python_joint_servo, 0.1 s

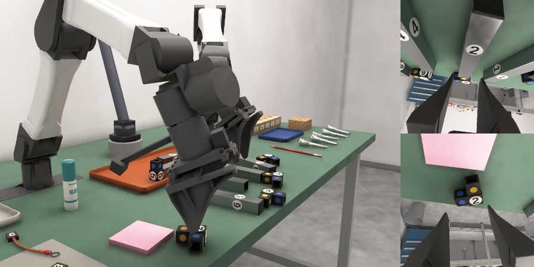R joints 1 31 80 49 78 -30, 513 -275 854, 32 22 -92, -55 83 0, 63. L joints 47 14 108 33 119 45, 374 49 853, 61 6 -79, -9 100 1, 41. Camera 868 -680 1103, -63 74 -22, 76 65 1
right.servo_j([0.024, 0.546, 1.397, 0.854, 1.359, -0.522])
right.gripper.move(0.063)
left.servo_j([0.813, 0.249, 1.880, 0.573, 2.077, 0.790])
left.gripper.move(0.041)

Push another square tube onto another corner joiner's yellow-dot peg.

right.servo_j([0.038, 0.579, 1.430, 0.794, 1.368, -0.508])
left.servo_j([0.806, 0.290, 1.915, 0.496, 2.075, 0.783])
